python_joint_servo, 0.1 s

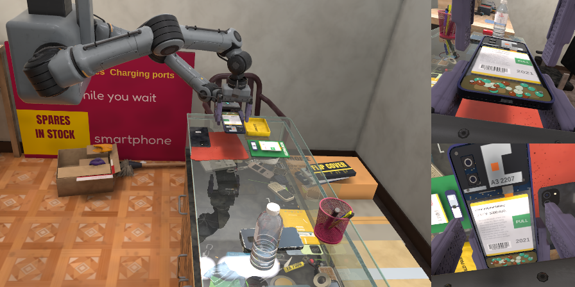R joints 114 -2 -129 58 -68 41 60, 612 -57 1098, 0 0 -100, -100 0 0, 94. L joints 73 26 -107 63 24 52 -95, 612 -24 1066, 0 -100 0, -100 0 0, 79. Torso joints 462. Base. Camera 355 -1321 1723, 14 86 -50, 99 -11 9
right.servo_j([1.993, -0.033, -2.250, 1.019, -1.193, 0.712, 1.042])
right.gripper.move(0.094)
left.servo_j([1.281, 0.459, -1.860, 1.106, 0.423, 0.899, -1.652])
left.gripper.move(0.079)
torso.move(0.462)
base.move(0.000, 0.000, 0.000)

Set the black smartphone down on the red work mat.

right.servo_j([1.977, -0.032, -2.248, 1.019, -1.183, 0.695, 1.046])
left.servo_j([1.279, 0.458, -1.858, 1.103, 0.425, 0.901, -1.651])
left.gripper.move(0.069)
